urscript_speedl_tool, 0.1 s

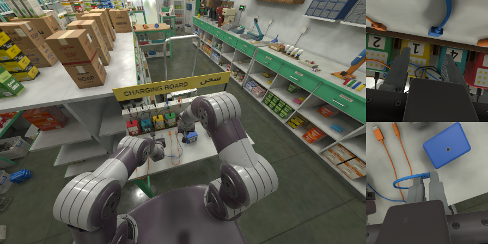R 16 630 471, -2 95 30, 100 0 6, 12. L -180 728 503, -19 50 85, -98 0 -21, 50. Base. Camera 779, 0 74 67, 100 0 0

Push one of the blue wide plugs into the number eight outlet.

speedl(in_tool([0.000, 0.000, 0.000, 0.00, 0.00, 0.00]), a=5) # right
rq_move(255) # right
speedl(in_tool([0.026, 0.009, 0.016, 0.08, -0.08, 0.03]), a=5) # left
rq_move(177) # left
set_base([0.000, 0.000, 0.00])
